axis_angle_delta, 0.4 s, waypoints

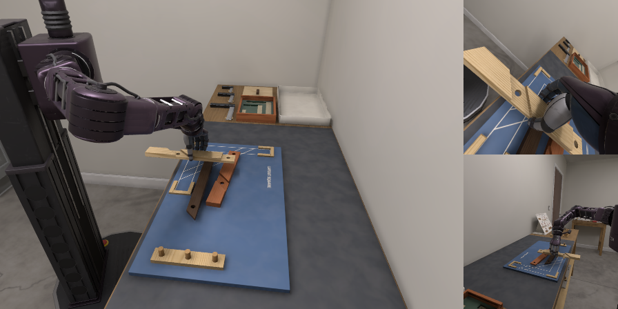R 377 -176 940, -3 -6 -100, 31 95 -6, 34, tips 13 15 104, 17 62 105, 3 62 105, -11 62 102, -23 56 92. Base. Camera 313 -948 1406, 20 83 -52, 97 -23 1

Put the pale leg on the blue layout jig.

position: -0.7 1.9 -0.3; rotation: -0.05 0.00 1.00 32.2; gripper: 2.0; thumb: 0.1 2.7 -0.8; index: 0.0 -1.6 -0.4; middle: 0.0 -0.9 -0.2; ring: 0.0 -0.3 0.0; little: 0.0 0.0 0.0
base: 0.0 0.0 0.0
